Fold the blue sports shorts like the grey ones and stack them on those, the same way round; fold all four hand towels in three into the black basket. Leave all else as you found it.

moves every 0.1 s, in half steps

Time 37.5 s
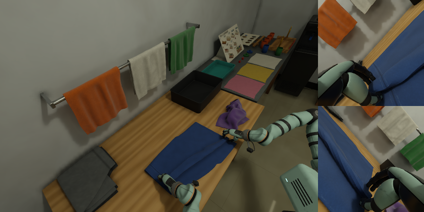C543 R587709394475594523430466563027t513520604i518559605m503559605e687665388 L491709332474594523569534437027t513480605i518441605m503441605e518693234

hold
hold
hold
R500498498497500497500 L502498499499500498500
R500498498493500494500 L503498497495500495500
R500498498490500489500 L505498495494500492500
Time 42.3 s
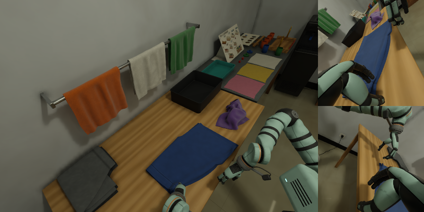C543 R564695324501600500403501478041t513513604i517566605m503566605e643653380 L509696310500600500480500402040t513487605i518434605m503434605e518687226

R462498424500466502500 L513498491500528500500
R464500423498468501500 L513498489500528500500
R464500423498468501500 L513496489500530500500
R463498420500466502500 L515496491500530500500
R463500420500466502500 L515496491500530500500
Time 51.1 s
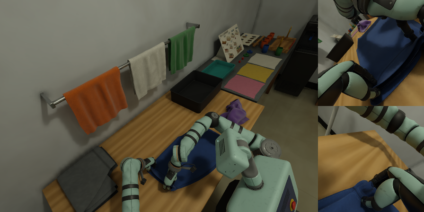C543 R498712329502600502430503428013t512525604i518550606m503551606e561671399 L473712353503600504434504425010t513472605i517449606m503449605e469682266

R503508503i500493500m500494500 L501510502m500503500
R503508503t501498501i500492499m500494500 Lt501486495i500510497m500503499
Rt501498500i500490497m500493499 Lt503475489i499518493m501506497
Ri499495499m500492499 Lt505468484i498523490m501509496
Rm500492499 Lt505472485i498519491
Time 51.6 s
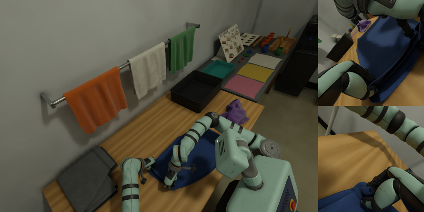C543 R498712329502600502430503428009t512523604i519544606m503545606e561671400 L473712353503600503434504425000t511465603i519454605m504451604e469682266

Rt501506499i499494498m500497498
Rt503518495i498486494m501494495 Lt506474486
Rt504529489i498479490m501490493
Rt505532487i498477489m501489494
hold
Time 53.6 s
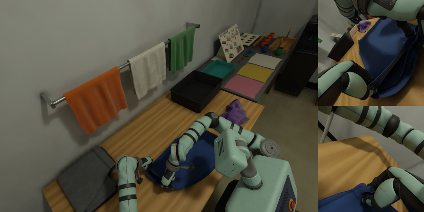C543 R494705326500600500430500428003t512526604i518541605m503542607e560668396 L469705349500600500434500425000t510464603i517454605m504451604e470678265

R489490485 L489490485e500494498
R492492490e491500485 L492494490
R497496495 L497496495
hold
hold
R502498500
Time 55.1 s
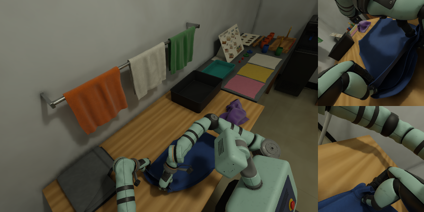C543 R492703323500600500430500428003t512526604i518541605m503542607e558667391 L467704346500600500434500425000t510464603i517454605m504451604e471676262

R467498460492502508500 L465498458500494500500
R462498455491502510500 L460498455500492500500
R469498461491500510500 L467498460498492500500
R480494474489500512500 L478494474498492500500
R498482493492502508500m501486492 L496482493500494500500
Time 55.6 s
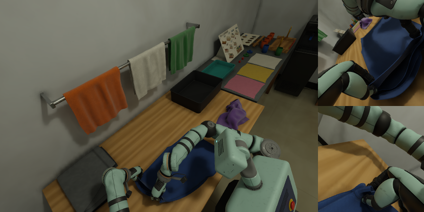C543 R482703312492599491431488429003t512526604i518540605m503542607e553671384 L456704335501600500440500420000t510464603i517455605m504451604e472676255

R512468509 L512466509
R523450522500502502500 L523448522500500502500
R531436531500504502500e524464529 L529436530
R535436534500504500500 L533436533
R535442534 L535442534
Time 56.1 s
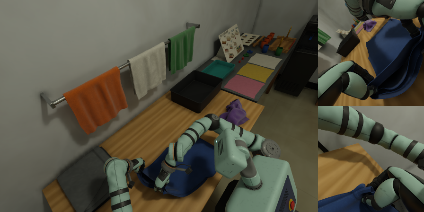C543 R488690318490599490429486431003t512526604i518540605m504542607e559663390 L462690341500600500441500420000t510464603i517455605m504451604e472672262

R535448534500502500500 L536448536
R534454536500504500500 L536454536
R538456539 L538458539e504480542
R539460541 L539460541e506480543
R541464542500502498500 L543464542e505484545
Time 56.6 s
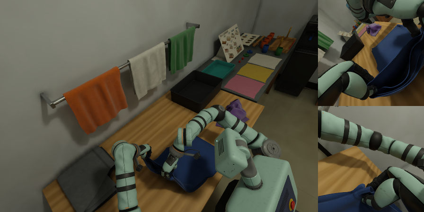C543 R497678329489599490427485433003t512526604i518540605m504542607e568657400 L472678352500600500441500420000t510464603i517455605m504451604e472666272

R542470544500504498500 L543470542e505488545
R542474544 L540474543500498500500e507488545
R543478542500502500500 L542478544e509486544
R542484544500502498500 L544484544502496500500e508490541
R544484546 L546484545502496500500
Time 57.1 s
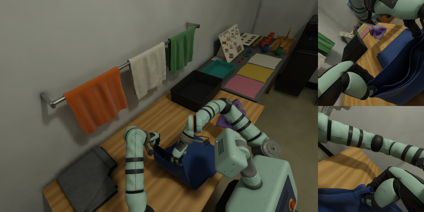C543 R507673340489599491426485435003t512526604i518540605m504542607e579655410 L482673363500600499442499419000t510464603i517455605m504451604e475662283

R546486547500502498500 L546486545500496500500
R546488547 L546488547500496500500
R546490547500502498500 L546490547502494500500
R546492547501502496500 L546492547
R546494545500502498500 L546494547502498500500
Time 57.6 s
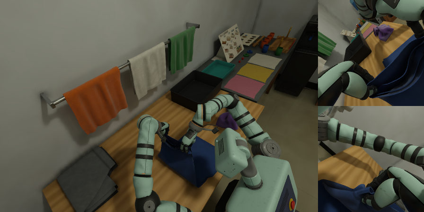C543 R520670354490599491424487436003t512526604i518540605m504542607e592656419 L495670378500600499445499416000t510464603i517455605m504451604e479658295

R544498544500502500500 L544500544500498500500
R544506546500502502500 L544506544
R544512546497502503500 L544512544
R544518544498502501500 L544518544
R543520542498502501500e562524522 L543522542e519506538
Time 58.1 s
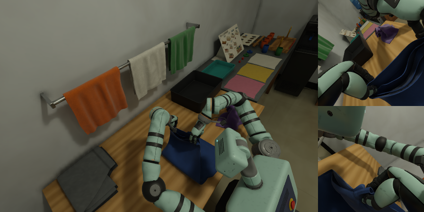C543 R531673366487599490423484438003t512526604i518540605m504542607e608662428 L506673390500600499446499416000t510464603i517455605m504451604e484658307

R541524542498502501500 L541524542
R541526542498502501500 L540526539
R538528539498502501500 L538528539
R536528536500502502500 L536528536
R536530536500500502500 L535530534
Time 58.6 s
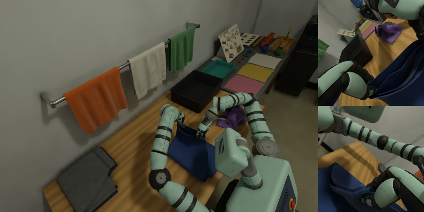C543 R542681378484598488422480440003t512526604i518540605m504543607e627669431 L517681402500600499446499416000t509464603i517455605m504451604e489661317

R535534534498500501500 L533534533
R533538533498500501500 L533538533
R531540531500500502500 L531542531
R530540528500500502500 L528542526
R525538525498500501500 L525538523
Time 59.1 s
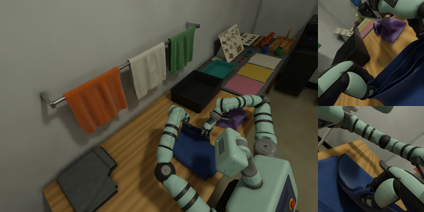C543 R552693389481597486423476441003t511526604i518540605m504543607e645674429 L527693412500600499446499416000t509464603i517455605m504451604e494666326

R518530517 L518530517
R514520512500500500500 L512520509
R507510504 L507510504
R502500499 L502500499
hold
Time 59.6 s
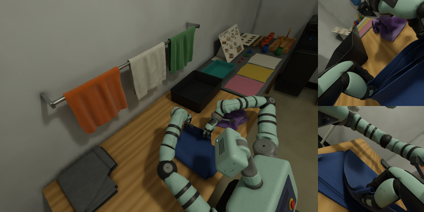C543 R555699392481597485423476441003t511526604i518540605m504543607e651674427 L530699416500600499446499416000t509464603i517455605m504451604e496669328

hold
hold
hold
L499496496
R499496496 L497496495
hold
hold
L501496496
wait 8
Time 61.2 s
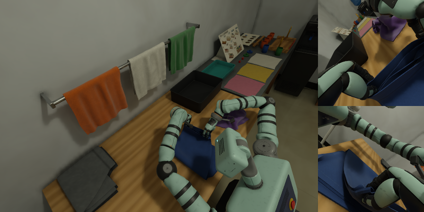C543 R555699392481597485423476441003t511526604i518540605m504543607e650674427 L529699415500600499446499416000t509464603i517455605m504451604e495669328

R502500500 L502500499
R505504503 L505504503
R509508506 L509508506e510504511
R512512509 L512512509
R514514512 L514516512
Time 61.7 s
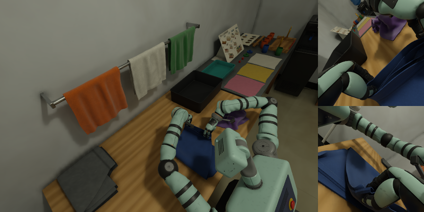C543 R556701394481597485423476441003t511526604i518540605m504543607e653674426 L531701417500600499446499416000t509464603i517455605m504451604e497670330

R515516512 L514516512
R515518512 L514518510
R515516512 L514518512498498501500
R514516512 L514516512495498505500
R512514511 L514514510495500505500
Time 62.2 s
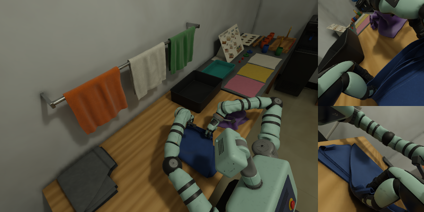C543 R560707398481597485423475441003t511526604i518540605m504543607e658672423 L535707422498600496447495416000t509464603i517455605m504451604e502672334

R511510507 L511510507495500503500
R507506504 L507506504497500503500
R504502501
hold
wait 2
Rt505532486i496479488 L500498498i499519491
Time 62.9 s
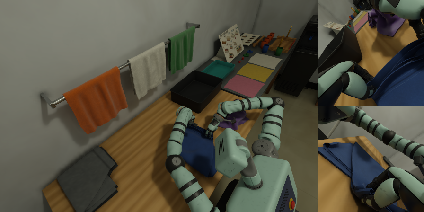C543 R562709399481597485423476441003t511526604i518540605m504543607e659672422 L536709423496600494447493416000t509464603i517455605m504451604e505673337

R502498499502500499500t504525491i498487493m500492494 Lt506483492i500512495m500505498
R502498499503500497500t502509497i500505500m499505497 L500498498500500498500t504500499i500499499m500498500
Rt501498500i500515501m499514500 Lt503512501i500489500m499492501
R500496498502500499500t501495500i500515500m499514499 L503496497502500499500t503514501i500488500m499491501
R500496498503500497500t501493501i499513499m499510499 Lt502515502i500489501
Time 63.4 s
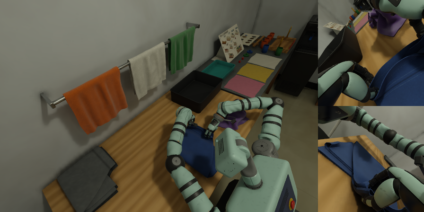C543 R562709400482598487423478441016t512525604i518552606m503554606e659672422 L537709423497600495447494416013t513472604i518447605m503445605e505673337

R500496498i499506499m500504499 Lt501511501i500496501m500498501
Rt500499500i500501500m500500499 Lt500508500m501500500
Rt500501500m500499500 Li500501500m500501500
Lt499502500
Ri500499500
Rm500499500 Lt499499501
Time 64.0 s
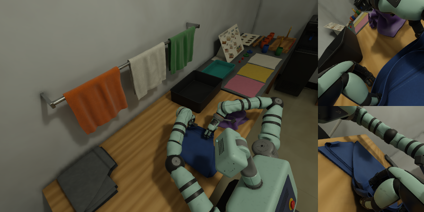C543 R562709400484598487422479440023t513522605i518557605m503557605e658672423 L537709423497600495447494416027t513483604i518443605m503444605e505673337

R504498501500500498500 L502498499t500498500
R507498504503500497500 L504498501502500499500t500497500
R511498507506500493500 L507498506505500497500t500497500
R512498511506500491500 L510498509505500497500t499497500
R513498514506500491500 L512498509505500497500
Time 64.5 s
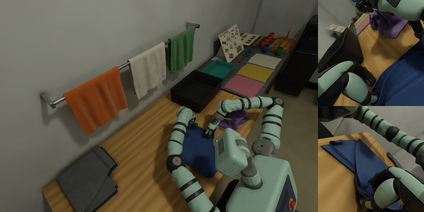C543 R564709402488599490422485440022t513522605i518557605m503557605e659672422 L538709425499600497447497415023t513479605i518443605m503444605e506674337

R515496514508500492500 L512498509505500497500
R517496515506500493500 L514498510
R517496515503500495500 L514496510
R515494514503500495500 L514494510
R514494512503500495500 L512494509
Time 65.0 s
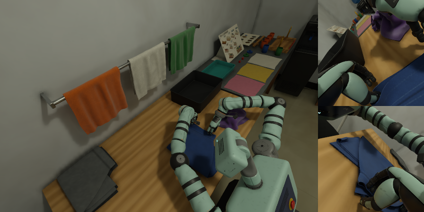C543 R569709407495600495421493439022t513522605i518557605m503557605e661671421 L542709429500600499447499415022t512478605i518443605m503444605e510675340

R512496509503500497500 L509496506t501500500
R509496506 L507496504502500500500
hold
hold
hold
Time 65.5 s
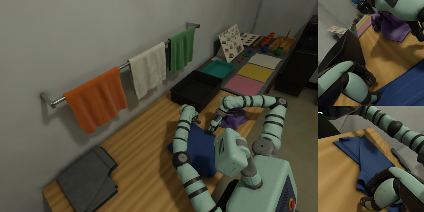C543 R570709409496600496421494439022t513522605i518557605m503557605e662670420 L543709431500600500446500416022t513478605i518443605m503444605e513675342

R502488499t500498500i500502500m500502500 L501488496505500497500t500502500i500498500m500497500
R504480501 L502480499512500493500
R504472501 L501472496518500488500
R500466500 L500466494522498485500e462502480
R496466493502500499500 L494466490517490490500
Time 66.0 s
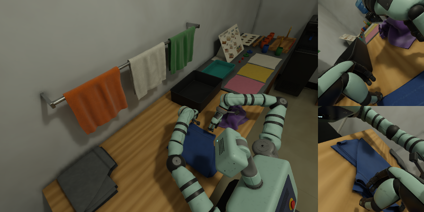C543 R571704410496600496421494439026t512520605i518559605m503558605e662670420 L544704431508599512448515416026t513480605i518442605m503441605e506675338

R488468482 L486468484508480494500
R472470466 L467470475502470499500
R455470449500502500500 L449468464498466501500
R444474436e422518540 L436470452496466501500
R436476426e406512538 L427474446496464501500e463458445
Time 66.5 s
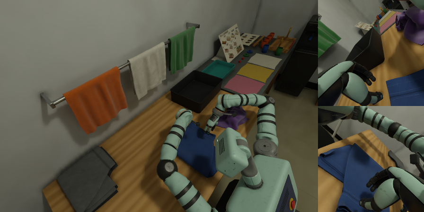C543 R560696397497600497420496440026t512520605i518559605m503558605e649673428 L531696422504599516476517404026t513480605i518442605m503441605e496665327

R435480423500500500500 L423480447496464501500e466460446
R438486426500502500500 L425484448494466500500
R443494432502502500500 L430492451492466500500
R448496437 L433496456492466500500
R449498439500500500500 L432496458492466500500
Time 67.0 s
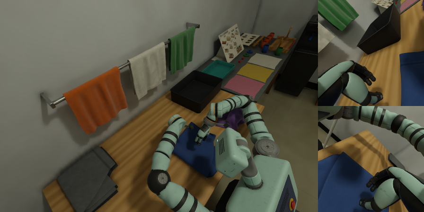C543 R545694380498600499420497441026t512520605i518559605m503558605e622673433 L512694410501599512506512401026t513480605i518442605m503441605e488655312

R449500441500502500500 L432498458492466500500
R448502439500502500500 L432500458492464498500
R448502439 L430502457492464498500e491490471
R449504439500500500500 L429504457492466500500e493490471
R451508442502502500500 L428508459492466500500e492496475
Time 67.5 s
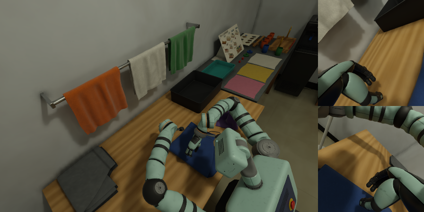C543 R529695362500600499419499441026t512520605i518559605m503558605e599670428 L490695398500600504541504409026t513480605i518442605m503441605e485651302

R452510444502502500500 L431508462494468500500
R457510450 L439510466494470499500
R467510460 L454510472496476499500
R478508474 L468506481496484501500
R491504487 L484502490
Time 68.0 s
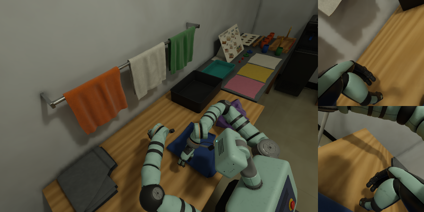C543 R519698351500600500419500442026t512520605i518559605m503558605e584669421 L476699390501600500560499420026t513480605i518442605m503441605e483651297

R499500498500500500500
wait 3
R502496499
L502496500
R504496501 L504496501
hold
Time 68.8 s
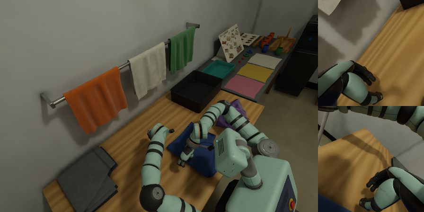C543 R519698352500600500419500442026t512520605i518559605m503558605e584669421 L476699390500600499560499420026t513480605i518442605m503441605e483651297

hold
hold
B496498500
B486492500
B473484501
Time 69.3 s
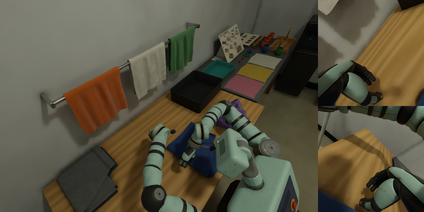C543 R523699351501600500419501442026t512520605i518559605m503558605e587669420 L480700389501600499560499420026t513480605i518442605m503441605e486651296

B463478502
B459477502
B463479501
B473485500
B487493500
